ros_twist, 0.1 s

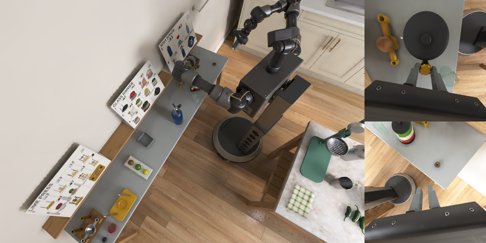R 458 -252 1044, 17 38 -91, 91 -41 0, 15. L 530 175 914, 1 0 -100, -100 5 -1, 29. Base. Camera -133 793 2250, 32 -22 -92, -69 -72 -7

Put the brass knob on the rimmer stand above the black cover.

right_twist: {linear: {x: 0.000, y: 0.000, z: 0.000}, angular: {x: 0.00, y: 0.00, z: 0.00}}
right_gripper: {position: 0.015}
left_twist: {linear: {x: 0.000, y: 0.000, z: 0.000}, angular: {x: 0.01, y: 0.00, z: -2.09}}
left_gripper: {position: 0.000}
cmd_vel: {linear: {x: 0.000, y: 0.000}, angular: {z: 0.00}}
